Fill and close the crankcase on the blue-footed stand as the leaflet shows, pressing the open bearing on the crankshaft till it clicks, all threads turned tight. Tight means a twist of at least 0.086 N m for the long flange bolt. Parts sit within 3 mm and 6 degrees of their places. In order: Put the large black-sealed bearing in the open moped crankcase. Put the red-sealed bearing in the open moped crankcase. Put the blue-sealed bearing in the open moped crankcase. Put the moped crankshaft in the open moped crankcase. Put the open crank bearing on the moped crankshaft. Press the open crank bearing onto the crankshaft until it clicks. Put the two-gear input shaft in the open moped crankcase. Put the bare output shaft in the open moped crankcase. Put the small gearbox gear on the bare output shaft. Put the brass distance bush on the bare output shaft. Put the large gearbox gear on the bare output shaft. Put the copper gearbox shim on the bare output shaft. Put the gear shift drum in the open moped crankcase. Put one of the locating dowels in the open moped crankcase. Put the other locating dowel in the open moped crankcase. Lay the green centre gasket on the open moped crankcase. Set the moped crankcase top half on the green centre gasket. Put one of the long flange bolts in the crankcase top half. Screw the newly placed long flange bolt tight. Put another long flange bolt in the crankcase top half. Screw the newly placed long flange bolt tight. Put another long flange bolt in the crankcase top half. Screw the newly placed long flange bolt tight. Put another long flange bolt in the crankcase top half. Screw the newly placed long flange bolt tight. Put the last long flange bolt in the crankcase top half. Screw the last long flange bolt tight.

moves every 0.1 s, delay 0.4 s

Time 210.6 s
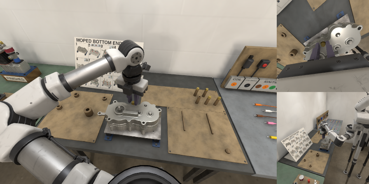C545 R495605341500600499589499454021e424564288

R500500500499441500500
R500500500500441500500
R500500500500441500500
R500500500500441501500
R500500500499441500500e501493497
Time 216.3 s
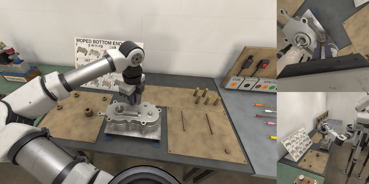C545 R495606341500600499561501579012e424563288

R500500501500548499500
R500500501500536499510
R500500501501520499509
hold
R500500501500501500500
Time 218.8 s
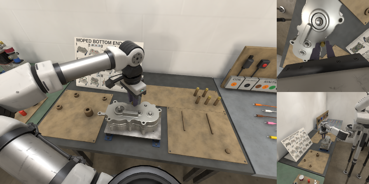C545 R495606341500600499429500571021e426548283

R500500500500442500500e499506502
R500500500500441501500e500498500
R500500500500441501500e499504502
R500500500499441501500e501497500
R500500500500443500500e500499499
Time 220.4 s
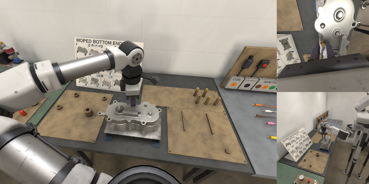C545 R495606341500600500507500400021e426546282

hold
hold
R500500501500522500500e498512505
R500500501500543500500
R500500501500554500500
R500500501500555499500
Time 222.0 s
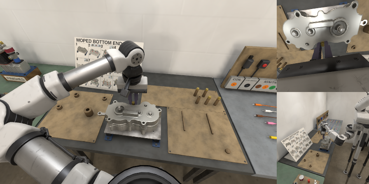C545 R495606341500600500400500510012e424562287

R500500501500555499500e500497499
R500500501500555499500
R500500501500555499500e500501500
R500500501500555499500e500498499
R500500501501554499500
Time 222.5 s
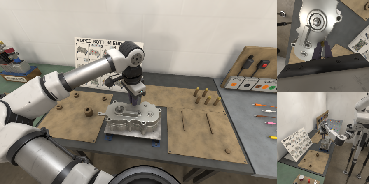C545 R495606341500600500452500588012e424562287

R500500501501554499500e500499499
R500500501500555499500e500497499
R500500501500555500500
R500500501501555499500e501499500
R500500501501555499500e500498499
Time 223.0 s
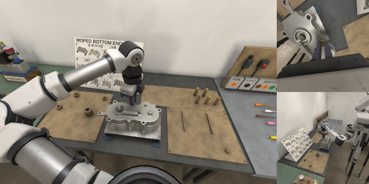C545 R495606341500600500545500589012e424563287

R500500501501555499500e500499499
R500500501500553500500e500496499
R500500501500544499500
R500500501500533499510
R500500501501519500509
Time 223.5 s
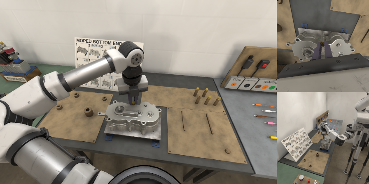C545 R495606341500600500599500513012e424562287

R500500501501507500500
hold
hold
hold
R500500500500496500500
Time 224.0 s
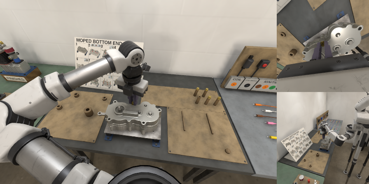C545 R495606341500600500589500454012e424563288

R500500500500477500500
R500500500500455500500e501482494
R500500500500443500500
R500500499499441500500
R500500500499441500500
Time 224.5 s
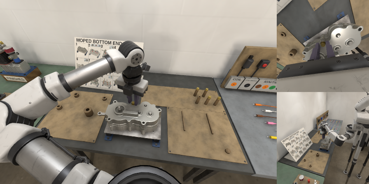C545 R495606341500600500591500459021e424563288

R500500500499441501500
R500500500500441501500
R500500500500441501500e502489497
R500500500500441500500e501494497
R500500500500441500500e500499499
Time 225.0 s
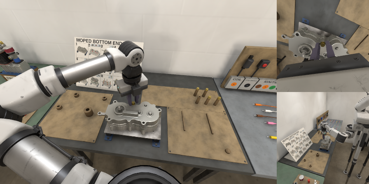C545 R495606341500600500584500554021e425554284

R500500500500441501500e500498499
R500499500500441501500e499502501
R500500500500441501500e500501501
R500500500500441500500e499503500
R500500500500441500500e500501499
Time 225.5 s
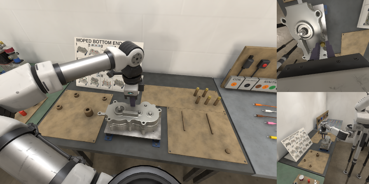C545 R495606341500600500495500600021e426548283

R500500500500441500500e501496498
R500500500500441501500e500499500
R500500500500441501500e500499500
R500500500500441501500e499503501
R500500500500441500500e501499500
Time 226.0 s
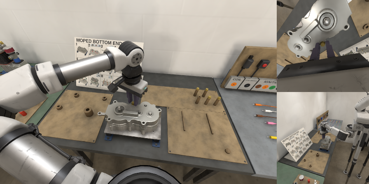C545 R495606341500600500411501546021e426548283

R500500500500441500500e499503500
R500500500499441501500
R500500500499441501500e500500501
R500500500500443501500e500498499
R500501500500452500500
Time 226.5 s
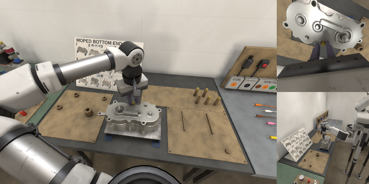C545 R495606341500600500416500446021e426548283

R500500500500464500500
R500499500500480500500
hold
R500500500500499500500
R500500500500500500479
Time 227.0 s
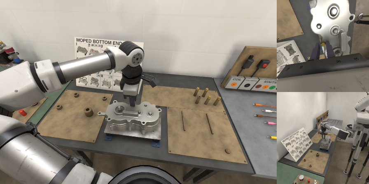C545 R495606341500600500494500400021e427546282

hold
R500500500
hold
hold
hold
hold
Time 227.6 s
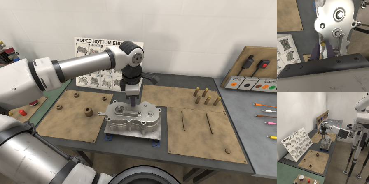C545 R495606341500600500506500400021e427543281

hold
R500500501500523500500
R500500501500546499500
R500500501500557499500e493526508
R500500501501558499500
R500500501501558499500
R500500501501558499500
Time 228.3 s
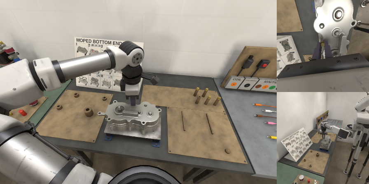C545 R495606341500600500504500400012e427544282

R500500501501558499500
R500500501500559499500e498523507
R500500501500559499500e499519506
R500500501500558499500e500503501
R500500501501558499500
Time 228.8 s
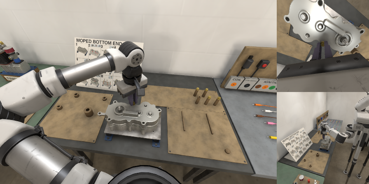C545 R495606341500600499413500451012e424556285

R500500501501558499500e499499498
R500500501501558499500e500499499
R500500501500558499500
R500500501500558499500e499500499
R500500501500558499500e500498499
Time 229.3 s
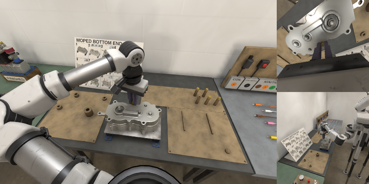C545 R495606341500600499413500550012e424562287

R500500501501558499500e501499500
R500500501501558499500e500499499
R500500501500558499500
R500500501500558499500e500499500
R500500501501558499500e501496499
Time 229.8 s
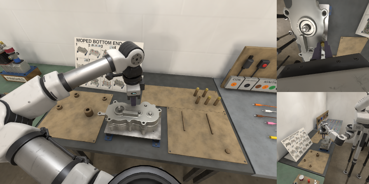C545 R495606341500600499498501600012e424562287

R500500501501558499500
R500500501501558500500e500498499
R500500501501557500500e500497499
R500500501501548500500
R500500500500537500500
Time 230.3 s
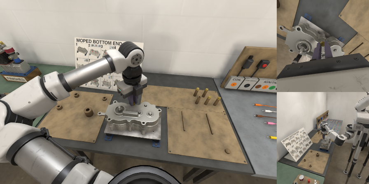C545 R495607341500600499584500554012e424562287

R500500500500521499500
hold
R500500500500502500500
hold
R500500500499501500510
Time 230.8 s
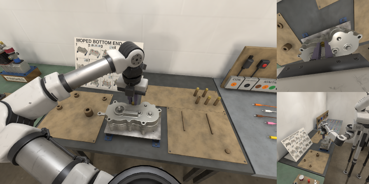C545 R495606341500600500595500470013e424564288

hold
R500500500500500500500
hold
hold
hold
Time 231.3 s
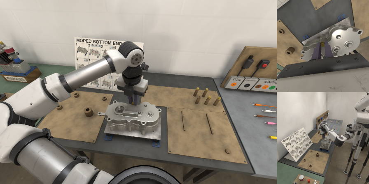C545 R495606341501600499593499463013e424564288

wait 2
R500499500500479500500
R500499500500458501500
R499498500500447501500
R500498500500447500500
R500498500500452500500
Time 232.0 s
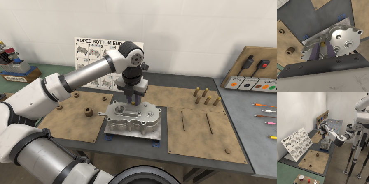C545 R495606341501600500594499465023e424564288

R500497500499459500503e503481495
R500489500500471500500
R501481500500481500500
R507479503500487500500
R515483507500487500500
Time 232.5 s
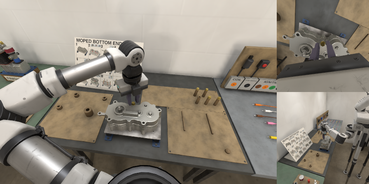C545 R495605341500600500587500549023e424556285

R528491513500483500500
R539499519500479500500e526492537
R547505523500475500500e531501546
R550508524500473500500e536502547
R551508523500473500500e538508546
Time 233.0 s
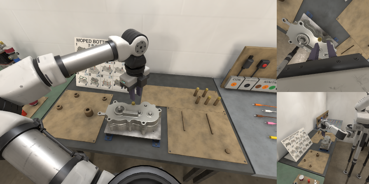C545 R499597343500600500566500575026e428547286

R552508523501473501500e540506542
R552509524501473500500e543502537
R551508525501473500500
R551508524500473500500
R551508524501473500500
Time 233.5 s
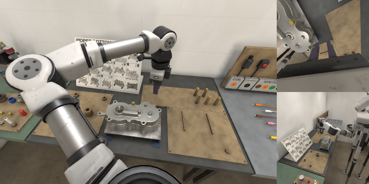C545 R524600355500600499526501596026e444546308

R551508524501472500500
R551508524501472500500
R552508525501473500500
R552508525501473500500
R551509524501473500500
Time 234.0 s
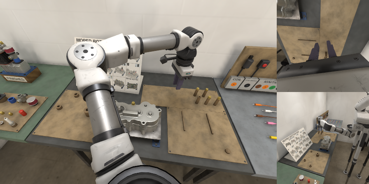C545 R550604367500600499478500598026e468546325

R548511523501474500500
R537516519501478500500
R525520513501482499500
R511518507501489499500
R504512503
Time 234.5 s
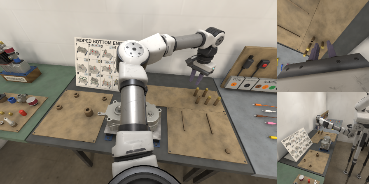C545 R577608380499600499435500576026e497549333

R500506501501499500500
hold
hold
hold
hold
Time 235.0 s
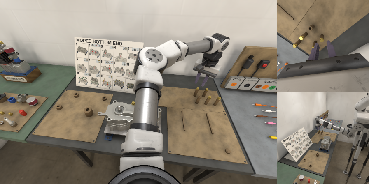C545 R586616384500600500420500560026e510555335

R501506499
R502513498
R503517498
R502515499
R501511500
R500508500
hold
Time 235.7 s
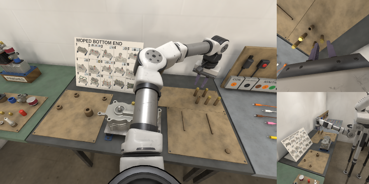C545 R586619384500600500420500560026e510556335

hold
hold
R500500500500500500474
hold
hold
